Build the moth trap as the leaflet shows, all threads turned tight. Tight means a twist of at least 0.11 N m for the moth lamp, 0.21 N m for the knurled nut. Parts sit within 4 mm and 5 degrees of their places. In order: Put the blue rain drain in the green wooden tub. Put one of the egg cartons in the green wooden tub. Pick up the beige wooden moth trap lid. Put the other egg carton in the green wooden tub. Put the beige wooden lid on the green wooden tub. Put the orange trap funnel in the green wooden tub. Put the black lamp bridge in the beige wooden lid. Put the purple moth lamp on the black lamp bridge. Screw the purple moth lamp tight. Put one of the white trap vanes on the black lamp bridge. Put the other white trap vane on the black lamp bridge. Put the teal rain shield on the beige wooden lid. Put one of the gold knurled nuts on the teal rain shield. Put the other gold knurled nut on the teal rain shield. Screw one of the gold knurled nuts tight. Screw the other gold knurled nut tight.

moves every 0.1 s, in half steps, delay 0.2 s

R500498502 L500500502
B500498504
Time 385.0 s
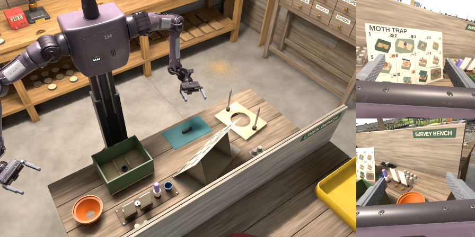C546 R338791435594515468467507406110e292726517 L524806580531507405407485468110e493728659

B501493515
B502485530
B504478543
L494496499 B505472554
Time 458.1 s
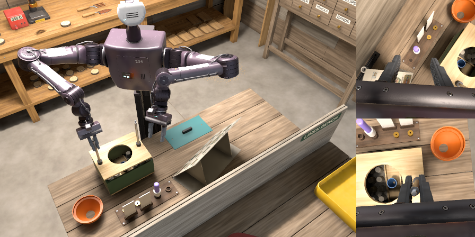C546 R398802486522590462415498447012e325712551 L473775480486587453412512546055e553706528

L501498504498500500497
hold
R501496502503500497500
hold
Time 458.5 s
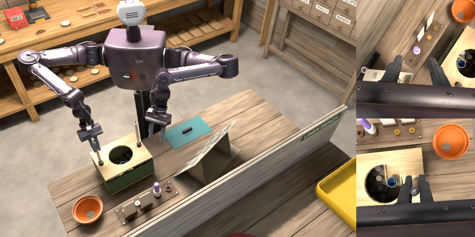C546 R398805486523590463416499446012e324715551 L473775480487587452412512546049e553705528

hold
hold
hold
R501496504503500497500
hold
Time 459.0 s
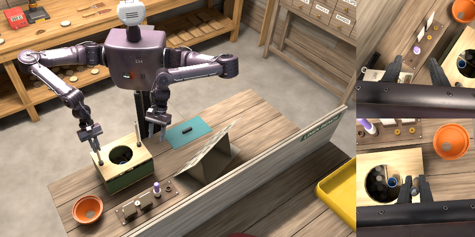C546 R398805486523590464416500446012e324715551 L473775480487587452412512546049e553705528

hold
hold
R503502505502500499500
R503506503
R503512503
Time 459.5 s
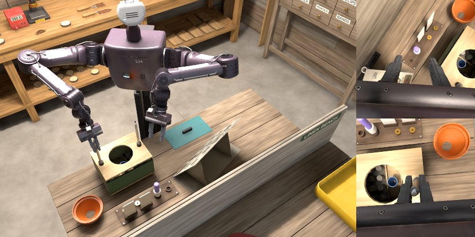C546 R398805486523590464416501446012e324715551 L473775480487587452412512546049e553705528

R503516503
R501518504
R499516504
hold
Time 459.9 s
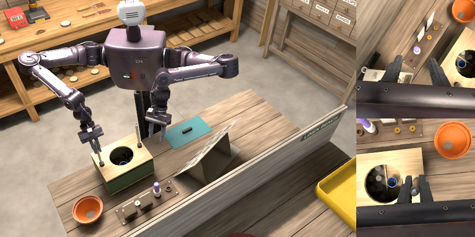C546 R399808486523591464416500446012e325716549 L473775480487587452412512546049e553705528

R501500504
hold
hold
R501502502500500500528
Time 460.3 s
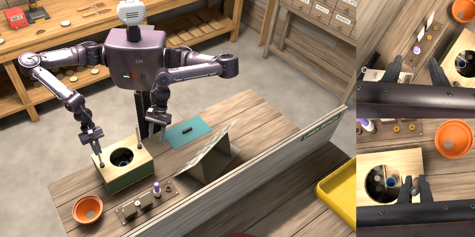C546 R399810486523591464416500446012e325717548 L473775480487587452412512546049e553705528

hold
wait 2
R500498502
hold
hold
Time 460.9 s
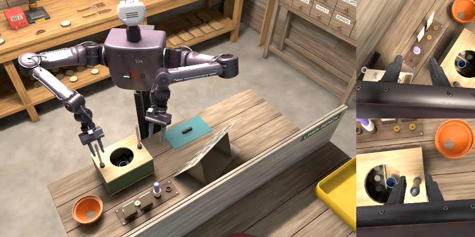C546 R399811486523591464416500446040e325717548 L473775480487587452412512546049e553705528

hold
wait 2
R498498500
hold
hold
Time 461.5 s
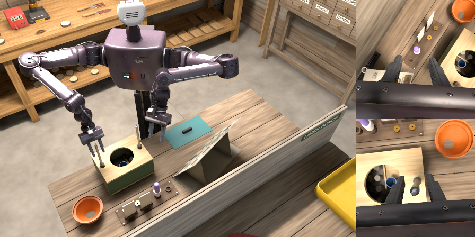C546 R399811486523591464416500446040e325717548 L473775480487587452412512546049e553705528

hold
R501472502
R501444502
R501422502
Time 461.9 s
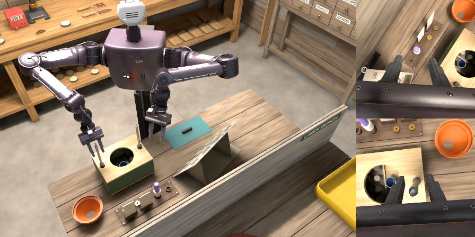C546 R399810486523591465416500446040e325717548 L473775480487587452412512546049e553705528

R499410504500502502482
R494404501496510507500e508456510
R484412498493518513500e513452505
R452442493491524514500e505470514
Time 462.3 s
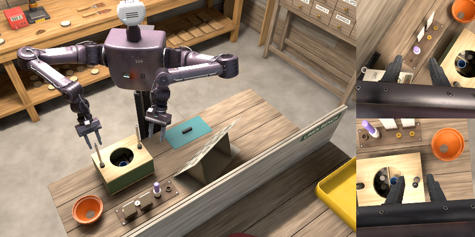C546 R398792486521591463415499448040e324712552 L473775480487587452412512546049e553705528

R422474484491528514500
R416494454491530510500
R429506426494528507500
R447532420497524503500
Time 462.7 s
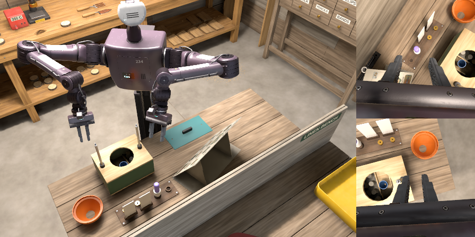C546 R386782483504589455407487465022e324706556 L473775480487587452412512546049e553706528

R461556427500522500500
R474578443501522496500e524520450
R484588455503520495500
R487594460504518493500
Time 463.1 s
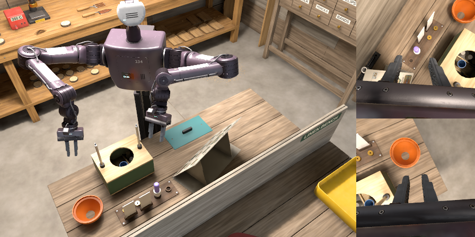C546 R375791466495589454402486483022e327708549 L473775480487587452412512546049e553706528

R487596460504518493500
R485596458504518493500
R488596456504518491500
R487594458506518491500
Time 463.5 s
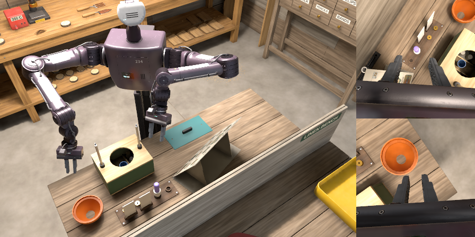C546 R371811456493591459400491497022e333715539 L473775480487587452412512546049e553705528

R489594458506518493500e550552452
R489590460504518493500
R490584463504516493500
R492568471503512495500
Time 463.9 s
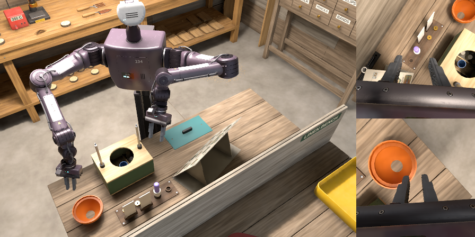C546 R368832446493593464401496511022e341726529 L473775480487587452412512546049e553705528

R496548481501508496500
R498524491
R500506500500502500500
hold
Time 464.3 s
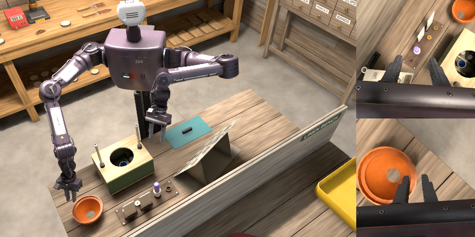C546 R366846440493594467402500519022e350738523 L473775480487587452412512546049e553705528

hold
hold
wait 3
R499498504
hold
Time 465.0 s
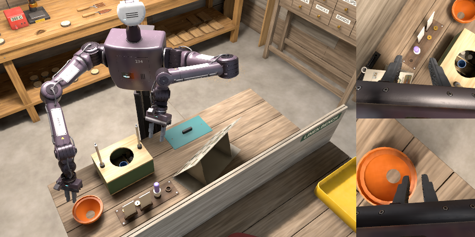C546 R366846440493594467402500520022e351739523 L473775480487587452412512546049e553705528

hold
R500498502
R500510502
R500530502
R500544500
R502544500498500500500e522542495
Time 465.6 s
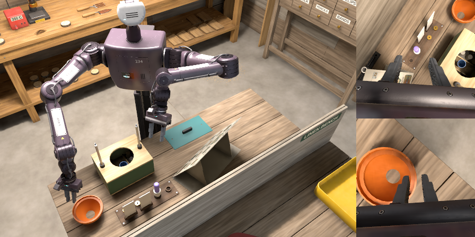C546 R366847440493594467402500520022e351739522 L473775480487587452412512546049e553705528

R501538502e516540500
R499530504e516534500
R499520504
hold
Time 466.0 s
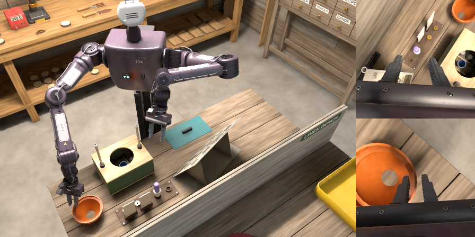C546 R366857440493594467402500520022e354747522 L473775480487587452412512546049e553706528

hold
R500498502500500500478
R500498502
hold
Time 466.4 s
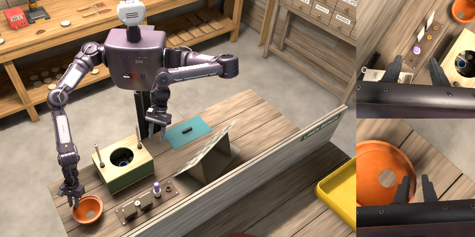C546 R366860440493594466402500520022e355749522 L473775480487587452412512546049e553705528

hold
hold
hold
hold
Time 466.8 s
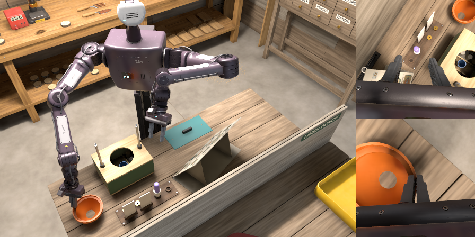C546 R366860440493594467402500520004e356749522 L473775480487587452412512546049e553706528

hold
R500486502 L527498488500496498500
R501470502 L555498474499492496500
R503444503500498500500 L578500463499490494500e532514532
R507422504500496500500 L592500456497488493500e532506540
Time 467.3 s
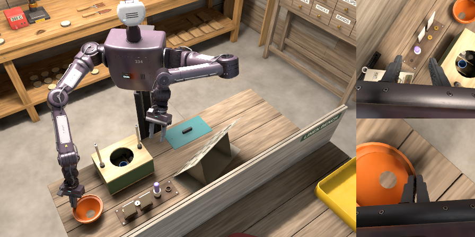C546 R366859440493594467402500520003e355749522 L475775478488587452412513545049e555706529

R510404500500492498500 L597498455497488493500e528512537
R514398501500490498500 L599496455498488491500e524518528
R514396501500488500500 L598498457498488491500e519520523
R515394499500488500500 L600498460498488491500
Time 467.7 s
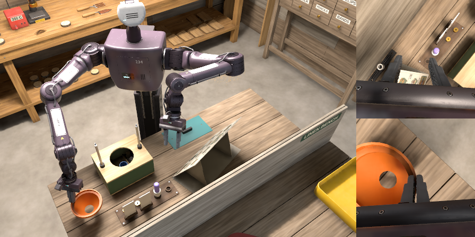C546 R368844440494594466401500516003e349739524 L494775469496587451409517538049e562709537

R514396501500490500500 L603498471498486491500
R516394502500490500500 L607498482498486489500
R514394501500488500500 L606498496500488490500
R514394501500488498500 L607498507500488492500
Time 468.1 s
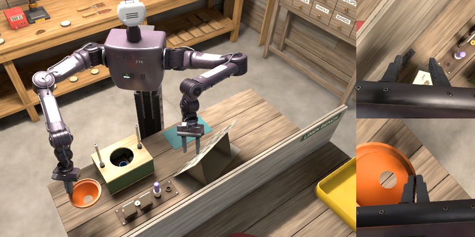C546 R371821439497594465400500508003e344726526 L516775460506586450407523529049e567715544

R514396501500490498500e509448504 L605498516500488492500
R516396504500490500500 L604504522502488492500
R519396508500488500500 L597522525501488494500
R525404518500488500500 L588542527500488498500
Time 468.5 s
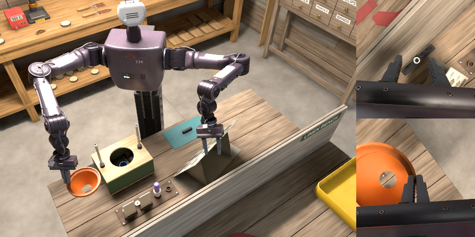C546 R374798439501594465400500499003e343715529 L540775460516586451407529521049e572722553

R539428544500488500500 L567566520499492504500
R550456569502486500500 L542586514498496508500
R552480586502486500500 L519598508498498510500
R550496592500488498500 L501600504497500512500
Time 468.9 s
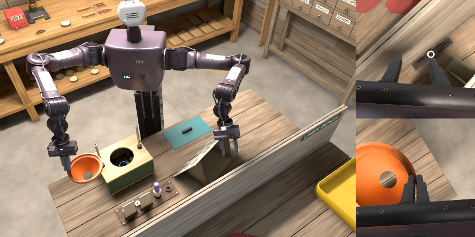C546 R381778443503594465400500490003e343706533 L559784464520586453405529514049e575731564

R546500595500490498500 L493602503497500514500
R541502598500490498500e477496528 L492602500494500515500
R538502601500488500500e479494528 L492604500494502515500
R538506603500488500500e480500524 L492604500494502515500
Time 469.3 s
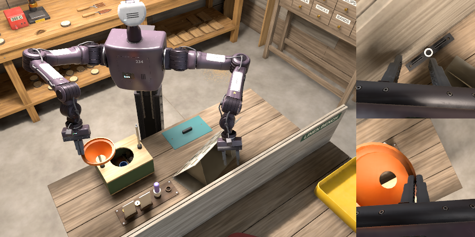C546 R392775463506594466402500481003e336704539 L562807465513587453403521512049e575734569

R535520598502488499500e484508517 L494602501494502515500
R531540587502486499500e486516509 L492602500494502515500
R523568567500484498500e490526498 L490600500497502514500e489508442
R516588547500484498500 L490592500497502514500e487518442
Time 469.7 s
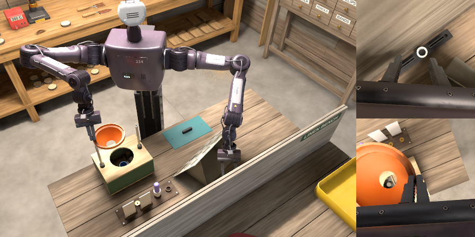C546 R401777484509594466404499472003e332704545 L562830465503586450401511512049e575733565

R508598527500486498500 L489592502497502514500e484528447
R504602511500488500500 L491564502498502508500e486528462
R501604504500490500500 L494524501497500503500
R499602504500490498500
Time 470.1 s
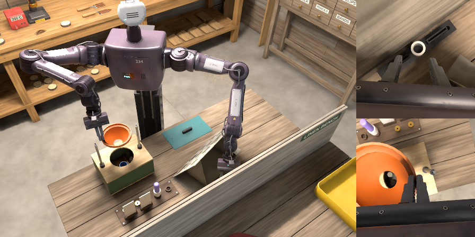C546 R405798494513594468408500460003e330714543 L561851464494585448401501514049e572737552

R497596503500490498500
R497586503498492500500 L498496501500500500500
R499572504e509532486 L498498501
R500558502500498500500
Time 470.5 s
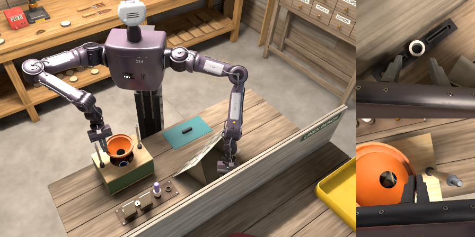C546 R405818495515594470411500454003e330723540 L560854465493585447401500513049e571738552

R500532502
hold
hold
hold
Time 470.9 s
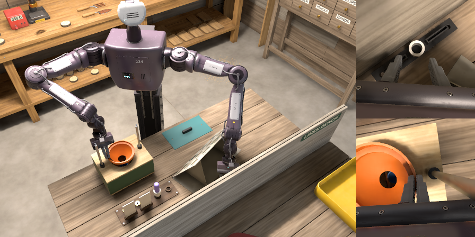C546 R405831495516594470412499452003e332728537 L560854464493585447401500513049e571738552

hold
hold
L498498500
hold
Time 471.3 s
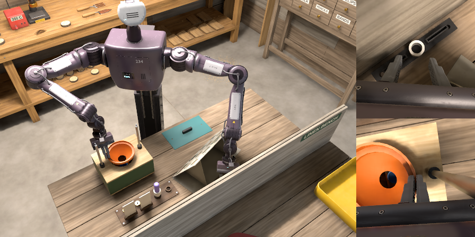C546 R405831495516594470412499452003e332728538 L560854465493585447401500513049e571738552

hold
L498498501
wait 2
R498510501499500498500
R497522503
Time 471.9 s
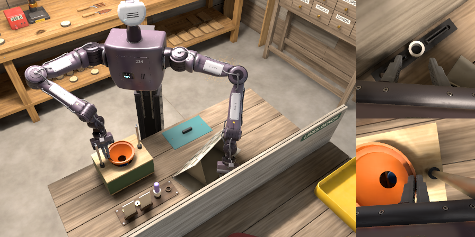C546 R405831495516594470412499452003e332728537 L560854464493585447401500513049e571738551

R497526503
R500524502
R500524502
R498524501500500500519
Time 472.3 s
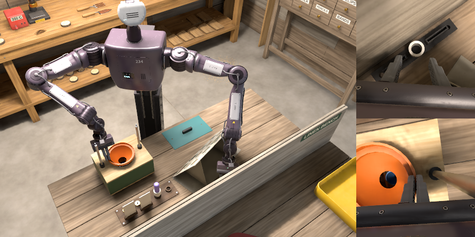C546 R405835495516594469412500452003e332731538 L560854464493585447401500513049e571738551

hold
R499502504
hold
hold
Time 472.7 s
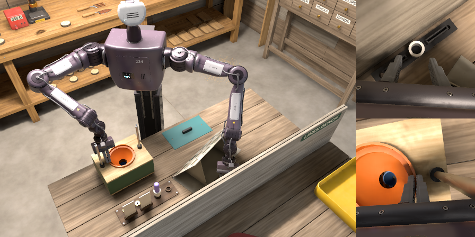C546 R405839495516594469412500452004e333733537 L560854464493585447401500513049e571738551

hold
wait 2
L495520486
L490544471
L489552467
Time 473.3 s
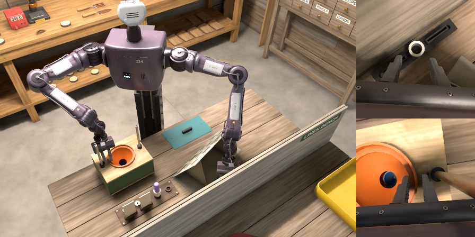C546 R405839495516594469412500452022e333733537 L560854464493585447401500513049e571738551

L493546470
L495538476500500500500
L495528485
L497514493
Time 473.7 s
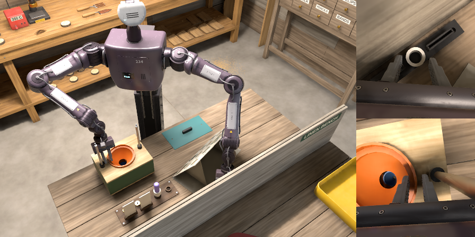C546 R405839495516594469412500452022e333733537 L559864457493585448401500513049e566745541

hold
hold
L500498502500500500460
L500498502500500500460
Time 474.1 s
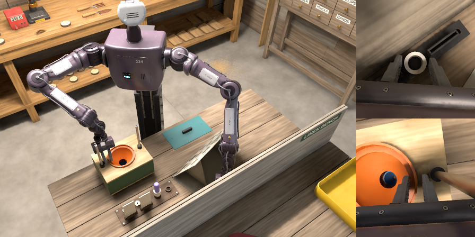C546 R405839495516594469412500452022e333733537 L558869455493585448401500513049e563748537

L498498501500500500460
hold
L500496502500500500461
hold
hold
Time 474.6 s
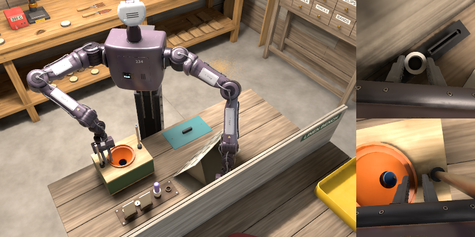C546 R405839495516594469412500452022e333733537 L558869455493585448401500513039e563748537

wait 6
L497496503
hold
hold
hold
R498472501 L497484505
